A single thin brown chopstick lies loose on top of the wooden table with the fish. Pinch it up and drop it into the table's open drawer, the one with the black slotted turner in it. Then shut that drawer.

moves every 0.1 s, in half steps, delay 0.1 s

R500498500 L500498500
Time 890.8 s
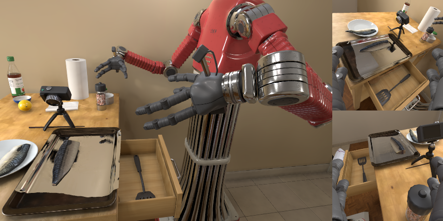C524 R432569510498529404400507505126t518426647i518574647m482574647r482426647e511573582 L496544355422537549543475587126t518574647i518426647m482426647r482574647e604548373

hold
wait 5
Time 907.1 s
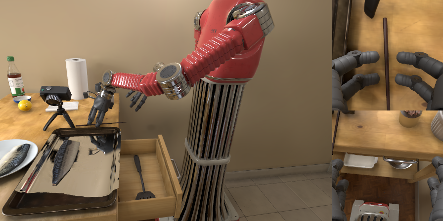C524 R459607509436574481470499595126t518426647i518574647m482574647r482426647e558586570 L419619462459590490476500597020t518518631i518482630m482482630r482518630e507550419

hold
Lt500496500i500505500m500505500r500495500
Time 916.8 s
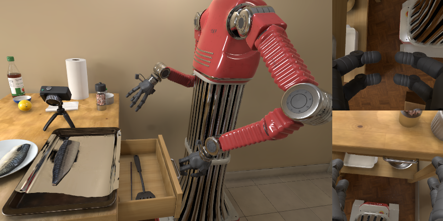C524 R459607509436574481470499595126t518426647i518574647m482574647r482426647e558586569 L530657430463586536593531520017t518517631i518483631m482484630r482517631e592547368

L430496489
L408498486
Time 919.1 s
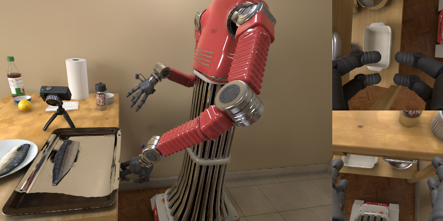C524 R459607509436574481470499595126t518426647i518574647m482574647r482426647e558586570 L469657419460585534591535521017t518517631i518483631m482483631r482517631e548551375

L480492500m500496501
L482492499
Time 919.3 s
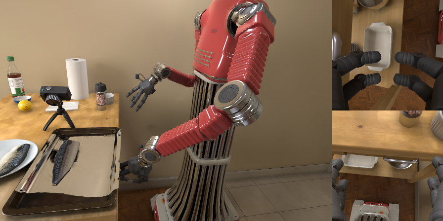C524 R459607509436574481470499595126t518426647i518574647m482574647r482426647e558586570 L469657419460585534591535521017t518517631i518483631m482483631r482517631e547551375

L483494500
L482494502
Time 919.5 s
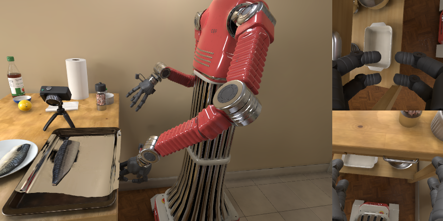C524 R459607509436574481470499595126t518426647i518574647m482574647r482426647e558586570 L468657419460585534591535521017t518517631i518483631m482483631r482517631e547551375

L482494502
L480494500m500496500
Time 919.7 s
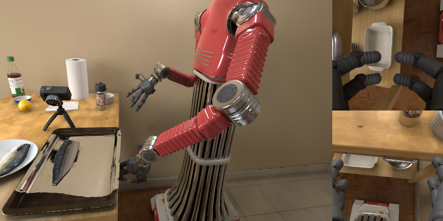C524 R459607509436574481470499595126t518426647i518574647m482574647r482426647e558586570 L468657419459585534591535521017t518517631i518483631m482484631r482517631e547551375

L500498500500500500500
hold
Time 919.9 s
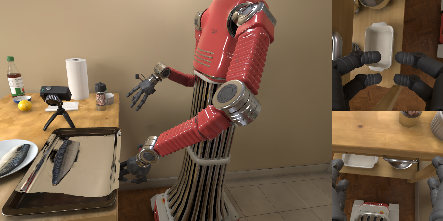C524 R459607509436574481470499595126t518426647i518574647m482574647r482426647e558586570 L467657418457584534590537522017t518517631i518483631m482484630r482517631e547551375

Lm500495501
Lm500499500
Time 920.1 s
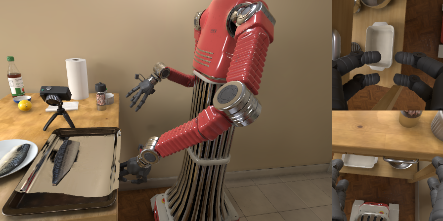C524 R459607509436574481470499595126t518426647i518574647m482574647r482426647e558586570 L468657418458584533591536522017t518517631i518483631m482481631r482517631e548551375

L497496503m500500501
hold
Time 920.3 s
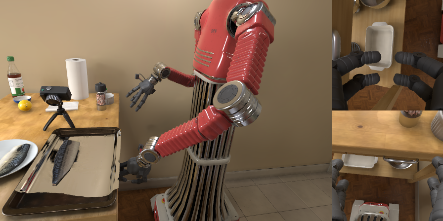C524 R459607509436574481470499595126t518426647i518574647m482574647r482426647e558586570 L468657418458584534591536522017t518517631i518483631m482481631r482517631e547551375

L507490504t500503500i500496500m500497500r500503500
L528480508t500507500i500493500m500492500r500507500
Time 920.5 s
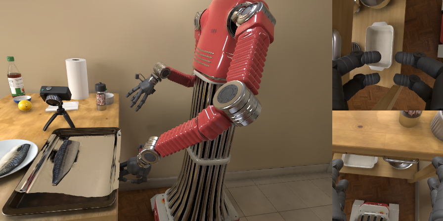C524 R459607509436574481470499595126t518426647i518574647m482574647r482426647e558586570 L468657418458584534591536522018t518517631i518483631m482481631r482517631e548551375

L555470512t500510501i500490500m500490499r500510500
L577458513t500511500i500489500m500490499r500512500
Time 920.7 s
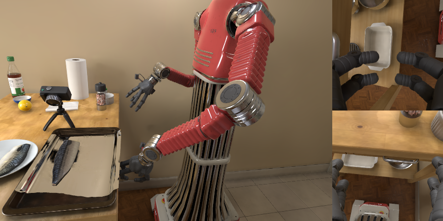C524 R459607509436574481470499595126t518426647i518574647m482574647r482426647e558586570 L475653420459585534591535521032t518524631i518476631m482474631r482524631e552549372

L591452515t500511503i500488503m500490503r500512503
L594450515t500512507i500488508m500490508r500512508
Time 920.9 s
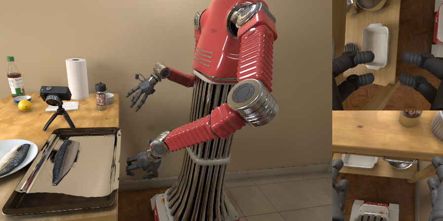C524 R459607509436574481470499595126t518426647i518574647m482574647r482426647e558586570 L485648421459585534591535521046t518531633i518469632m482469632r482531632e560546368

L582454515t500511511i500488512m500490512r500511512
L564464511t500511513i500491512m500492512r500508512
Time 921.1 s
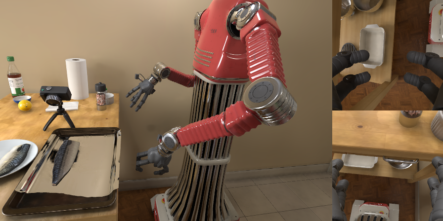C524 R459607509436574481470499595126t518426647i518574647m482574647r482426647e558586570 L491645422459585534591535521058t518537638i518463638m482463638r482537638e567543365

L544476509t500511509i500489509m500489509r500511509
Lt500511505i500489505m500488505r500511505
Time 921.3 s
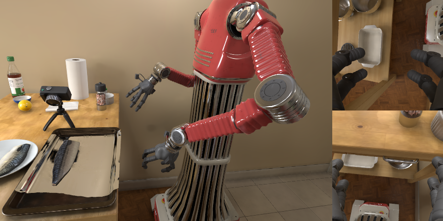C524 R459607509436574481470499595126t518426647i518574647m482574647r482426647e558586569 L496642423459585534591535521071t518544646i518457645m482457645r482543645e571542363

Lt500511501i500488502m500487502r500513502
Lt500511499i500488500m500488500r500512500
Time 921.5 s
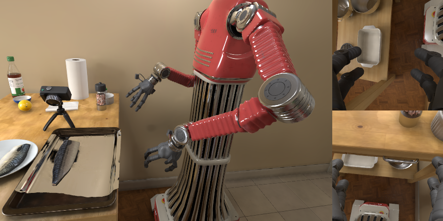C524 R459607509436574481470499595126t518426647i518574647m482574647r482426647e558586569 L497642423459585534591535521085t518551647i518450647m482450647r482550647e572541363

Lt500511500i500488500m500488500r500512500
Lt500511500i500488500m500488500r500512500
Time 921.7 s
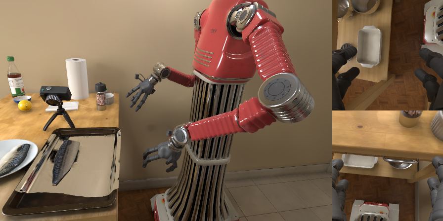C524 R459607509436574481470499595126t518426647i518574647m482574647r482426647e558586569 L497642424459585534591535521103t518559647i518441647m482441647r482559647e572541363

Lt500511500i500488500m500488500r500512500
Lt500509501i500489500m500489500r500512500
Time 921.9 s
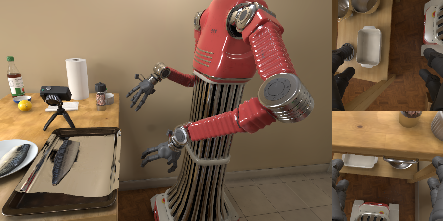C524 R459607509436574481470499595126t518426647i518574647m482574647r482426647e558586569 L497642424459585534591535521117t518566647i518433647m482433647r482567647e572541363

Lt500509500i500491500m500491500r500509500
hold
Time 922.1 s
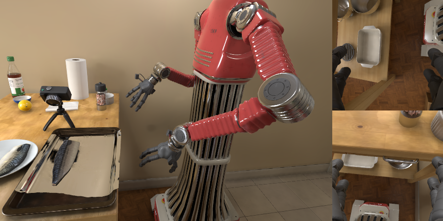C524 R459607509436574481470499595126t518426647i518574647m482574647r482426647e558586569 L497642424459585534591535521126t518571647i518428647m482428647r482572647e572541363

Li500498500m500498500
hold
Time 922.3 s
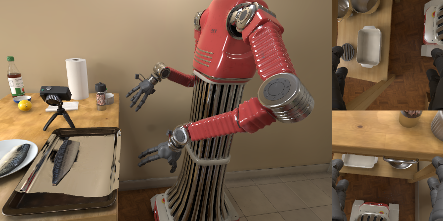C524 R459607509436574481470499595126t518426647i518574647m482574647r482426647e558586569 L497642424459585534591535521126t518574647i518426647m482426647r482574647e572541363

hold
hold
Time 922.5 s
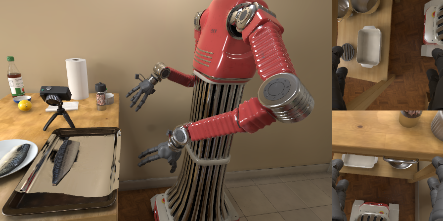C524 R459607509436574481470499595126t518426647i518574647m482574647r482426647e558586569 L497642424459585534591535521126t518574647i518426647m482426647r482574647e572541363

hold
hold
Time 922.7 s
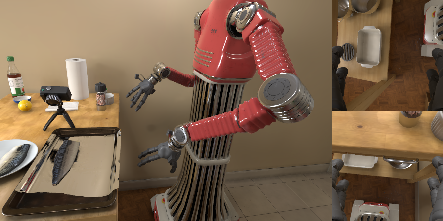C524 R459607509436574481470499595126t518426647i518574647m482574647r482426647e558586570 L497642424459585534591535521126t518574647i518426647m482426647r482574647e572541363

hold
hold
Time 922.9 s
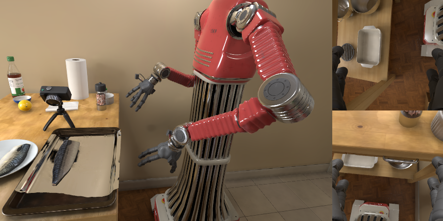C524 R459607509436574481470499595126t518426647i518574647m482574647r482426647e558586570 L497642424459585534591535521126t518574647i518426647m482426647r482574647e572541363

hold
hold
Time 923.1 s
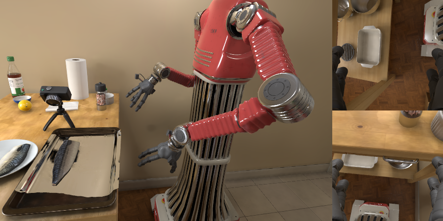C524 R459607509436574481470499595126t518426647i518574647m482574647r482426647e558586570 L497642424459585534591535521126t518574647i518426647m482426647r482574647e572541363

done
